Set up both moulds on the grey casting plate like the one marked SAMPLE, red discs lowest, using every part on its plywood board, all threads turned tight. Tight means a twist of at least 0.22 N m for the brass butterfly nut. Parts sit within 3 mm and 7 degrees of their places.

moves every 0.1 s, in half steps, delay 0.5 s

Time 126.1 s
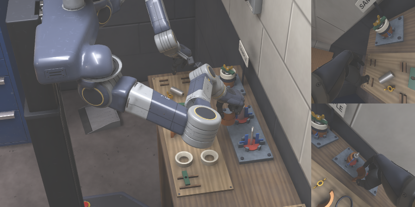C540 R558799595498600503597501526023t516521624i515573625m507545563r490543556l478542551e523732509 L511799662480596517435500424021t515478624i516428625m506457574r490460566l479461560e486710697

hold
Rt501531490
R497496497
hold
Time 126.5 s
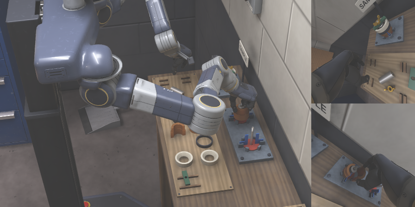C540 R567802604499600503599501515023t517521624i515573625m507545563r490543556l478542551e526734522 L511799663480596517435500424021t515478624i516428625m506457574r490460566l479461560e486710697

hold
hold
hold
hold
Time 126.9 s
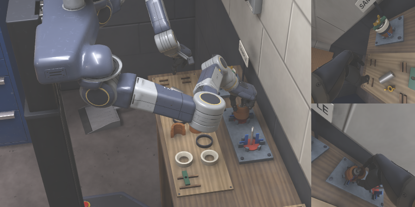C540 R567802605500600503599500514023t516521624i515573625m507545563r490543556l478542551e526735523 L511799662480596517435500424021t515478624i516428625m506457574r490460566l479461560e486710697

R499498501
R498500507499500501500
R497502508
R496502504
R497504500
R499508499
R499508499
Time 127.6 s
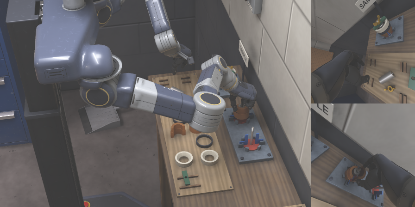C540 R567802605500600503599500514023t516521624i515573625m507545563r490543556l478542551e526735524 L511799662480596517435500424021t515478624i516428625m506457574r490460566l479461560e486710697

R497508500
R497508500
R499508499
R499504499
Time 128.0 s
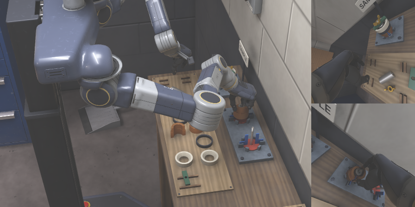C540 R567804606499600502599501514023t516521624i515573625m507545563r490543556l478542551e526736525 L511799662480596517435500424021t515478624i516428625m506457574r490460566l479461560e486710697

R497502497
R497500497
hold
hold
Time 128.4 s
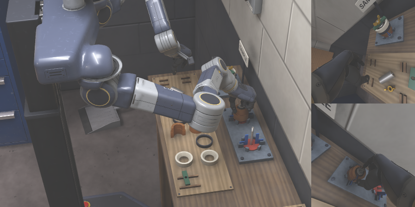C540 R566806606499600502599501514023t516521624i515573625m507545563r490543556l478542551e526737525 L511799662480596517435500424021t515478624i516428625m506457574r490460566l479461560e486710697

R499498499t501516497i502484497
Rt499500500i500499500
Rt500499500i500501500
Rt500498500i500502500
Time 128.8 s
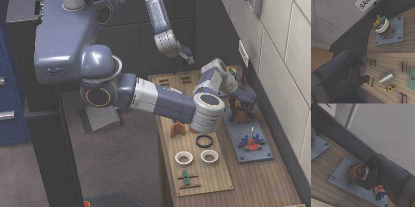C540 R566807606499600502599501514023t516521624i515573625m507545563r490543556l478542551e525738525 L511799662480596517435500424021t515478624i516428625m506457574r490460566l479461560e486710697

Rt500497500i500503500
Rt500492500i500507500m500499503r500499502l500499501
Rt500494500m500499506r500500504l500500503
Rt500497500i500503500r500499504l500499504
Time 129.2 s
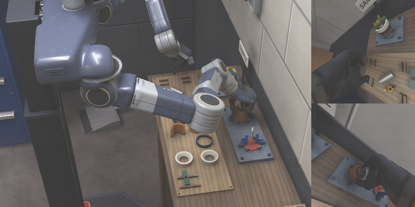C540 R567807606499600502599501514026t515518625i515575626m507545563r490543556l478542551e525738525 L511799662480596517435500424021t515478624i516428625m506457574r490460566l479461560e486710697

Rm500500506r500497504
Rm499500506r500498504l501497504
Rr500498504l501498503
Rr500500502l501499503
Rm500500501r500500502
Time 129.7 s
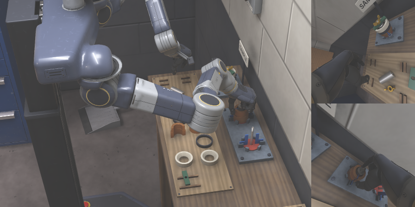C540 R566807606499600502599501514036t515512625i515582626m507544567r490542559l478541553e525738525 L511799662480596517435500424021t515478624i516428625m506457574r490460566l479461560e486710697

Rl500500502
R494484497r500500502
R489456491500496500500e505472485
R470446474500488500500t500492500i500508500
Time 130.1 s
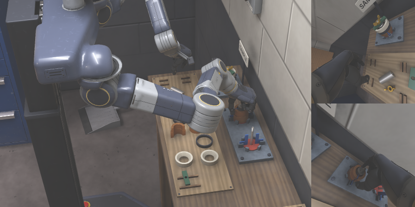C540 R567807606499600502599501514035t515512625i515581626m506544573r490540564l479539558e525738525 L511799662480596517435500424021t515478624i516428625m506457574r490460566l479461560e486710697

R441458449499474499500
R420472430499466499500e474480400
R412478424500464500500e465474396
R410480425499462501500e456470396
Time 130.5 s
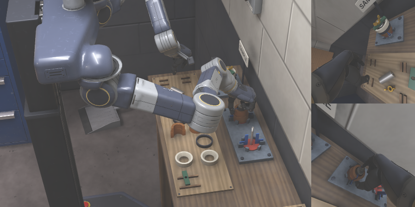C540 R566803606499600502599501515035t515512625i515581626m506543574r490540566l478539560e526735524 L511799662480596517435500424021t515478624i516428625m506457574r490460566l479461560e486710697

R411480427499462501500e447466401
R421482434499466501500e447464418 L502510482504500504500
R435486446499472501500e452466438 L507530449511500512500
R459492465499482501500 L512542428515500516500
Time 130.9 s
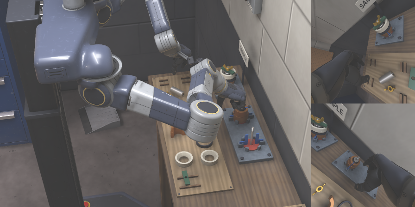C540 R551796592500600501593499537047t515504625i515589626m506543574r490540566l478539560e521730504 L511799662480596517435500424021t515478624i516428625m506457574r490460566l479461560e486709697

R482496484500492500500 L512544428515500516500
L506534448511500512500
L501516477
hold
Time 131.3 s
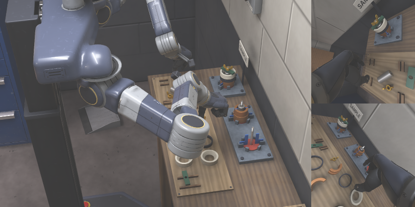C540 R534792579500600500581500559047t515504625i515589626m506543574r490540566l478539560e510723486 L511802658476595521435500424021t515478624i516428625m506457574r490460566l479461560e492714692

hold
hold
hold
hold
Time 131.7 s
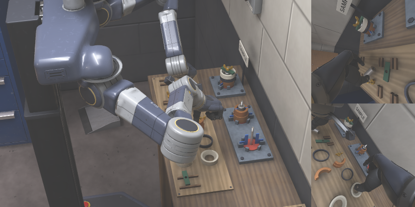C540 R532792576500600500579500562047t515504625i515589626m506543574r490540566l478539560e508721483 L513809647468590528435501424021t515478624i516428625m506457574r490460566l479461560e503724678

R500500500 L500498500
hold
R499500501
hold
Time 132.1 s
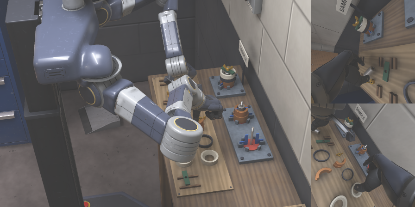C540 R532792576500600500579500562047t515504625i515589626m506543574r490540566l478539560e508721483 L513809647468591528435501424021t515478624i516428625m506457574r490460566l479461560e502724678

hold
L499512501499500501500
L499526501e503508494
L499532501
L499530501
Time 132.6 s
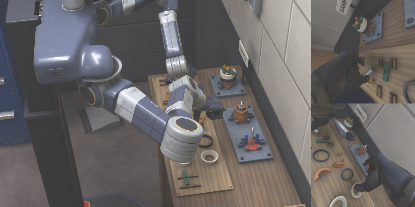C540 R532792577500600500579500562047t515504625i515589626m506543574r490540566l478539560e508721483 L513809647468591528435501424021t515478624i516428625m506457574r490460566l479461560e502724678

L499526501
L499520501
L499510501
L497502500
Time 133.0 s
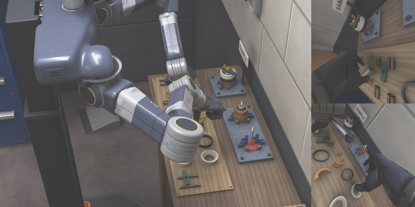C540 R532792577500600500579500562047t515504625i515589626m506543574r490540566l478539560e508722483 L513813647468591527435500424021t515478624i516428625m506457574r490460566l479461560e503725677

hold
Lt500495500i500503500
Lt500494500i500510500
Lt500494500i500510500
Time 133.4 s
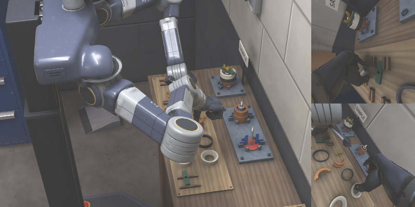C540 R532792577500600500579500562047t515504625i515589626m506543574r490540566l478539560e508721483 L513818647468591528435500424021t515478624i516428625m506457574r490460566l479461560e503729677

Lt500495500i500504500
Lt499500500i500501500
Lt500496499i500504499m501500499l500500499
Lt501492498i501509498m501500497r500500497l500500497
Lt501489497i501511497l501500497
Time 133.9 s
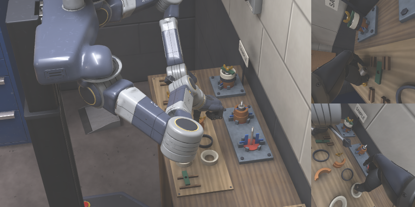C540 R532792577500600500579500562047t515504625i515589626m506543574r490540566l478539560e508721483 L513818647468591527435500424014t515474624i516433625m506457574r490460566l479461560e503729677

Lm500500497r500500497
Lt501489497i501511497m500500497r500500497l501499497
Lm500500497r500500497
Lm500500497r500500497
Lm500500497r500500497l500500498
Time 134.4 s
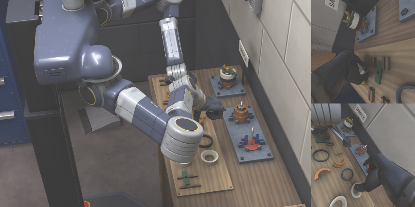C540 R532792577500600500579500562047t515504625i515589626m506543574r490540566l478539560e508721483 L513818647468591527435500424009t515471624i515437625m507457571r490460563l479461557e503729677

L496492501497500497500
L493484504494500494500m500500497r500499497l500500498
L493482507493500490500
L493482507493500490500
L491482505492500491500m500499498r499499499l500499499
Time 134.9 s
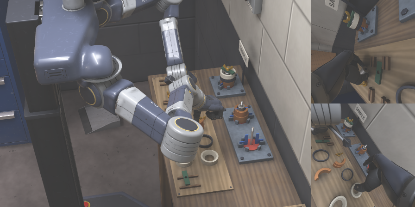C540 R532792577500600500579500562047t515504625i515589626m506543574r490540566l478539560e508721483 L513818647468591527435500424009t515471624i515437625m507457567r490460560l479460554e503729677

L491484505492500491500
L491484508492500491500
L490486510493500493500m500499499r500498499l500499499e485482522
L488486508495500491500e488484517
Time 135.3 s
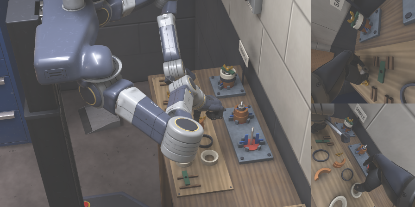C540 R532792577500600500579500562047t515504625i515589626m506543574r490540566l478539560e508721483 L512815648473594523435500424009t515471624i515437625m507457564r490459557l479460552e500726681

L487486510495500491500e484488521
L487488510492500491500e480490522
L487490510492500491500e481484524
L486490511492498491500
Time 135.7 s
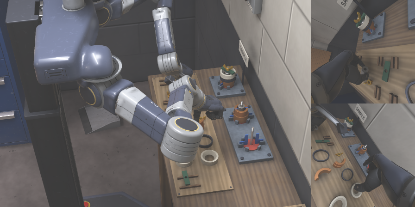C540 R532792577500600500579500562047t515504625i515589626m506543574r490540566l478539560e508721483 L511812650479596517435500424010t516471624i515437625m507455563r490458556l478459551e497723686

L486490511492500491500
L486492511495500491500
L486492511495500491500
L486494511492500491500
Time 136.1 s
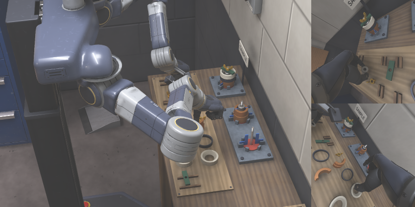C540 R532792577500600500579500562047t515504625i515589626m506543574r490540566l478539560e508721483 L509809651486598512435500424010t516471624i515437625m507455562r490457556l478458551e493720691

L486496511492500491500e464504529
L486496511492500491500t499490497i502512496e457514530
L484496512493500493500e457510530
L484498512495500491500e460508527
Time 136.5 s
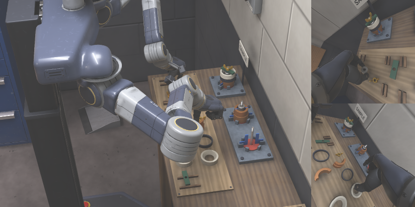C540 R532792577500600500579500562047t515504625i515589626m506543574r490540566l478539560e508721483 L506808654492599507435500424010t516471624i515437625m507455562r490457556l478458551e488718696

L486500511493500490500e454512527
L486500511492500491500t502488497i502510497e451506527
L483500511493500493500e456506520
L487500510497500494500e463508519
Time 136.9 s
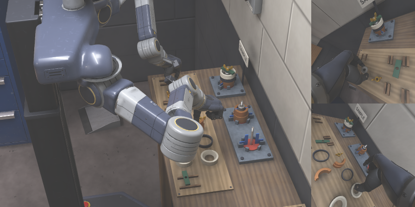C540 R532792577500600500579500562047t515504625i515589626m506543574r490540566l478539560e508721483 L504807656499600501435500424010t514472624i515438625m507455562r490457556l478458551e480720702

L490500507e471510513
hold
hold
hold
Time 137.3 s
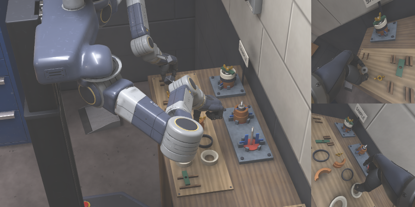C540 R532792577500600500579500562047t515504625i515589626m506543574r490540566l478539560e508721483 L501808658505600495435500424011t514472624i516438625m507455562r490457556l478458551e470722708

L493500504493500493500e460506513
L488500508486500485500e417514523
L486500511483500483500e399514521
L486502511486500483500t502491498i501508498e406512514
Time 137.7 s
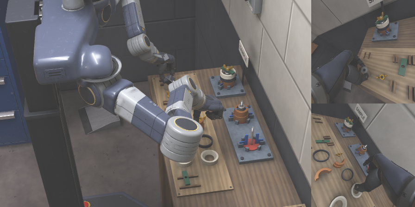C540 R532792577500600500579500562047t515504625i515589626m506543574r490540566l478539560e508721483 L500808659506600495435500424010t514472624i516438625m507455562r490457556l478458551e466723709

L490502504492500488500t500497499i500503499e443508507
Lt500501500i500499500e483502502
Lt499502500i500498500
Lt500503500i500497500
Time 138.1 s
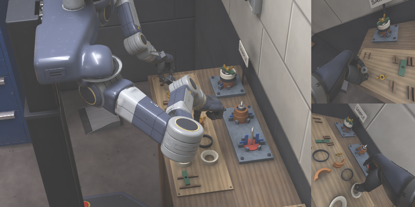C540 R532792577500600500579500562047t515504625i515589626m506543574r490540566l478539560e508721483 L499808660514598487435500424010t514472624i516438625m507455562r490457556l478458551e452725713

Lt500504500i500496500
L497498500t501505500i500494500m500501505r500502504l500502504
Lm500502507r500501504l500501503
Li499496500m499501508r500502507l501502506
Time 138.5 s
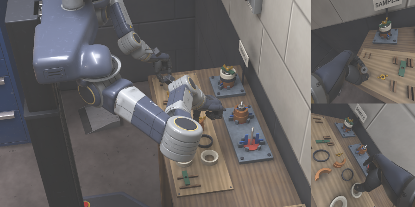C540 R532792577500600500579500562047t515504625i515589626m506543574r490540566l478539560e508721483 L498808661519597483435500424013t514473624i516436625m507455562r490457556l478458551e444726714

Lm499500506l501500503
Lm500500505r500500504l500500503
Lm500500502r500500502l500500502e490506501
L499496501500498500500m500500502r500500502e482514498
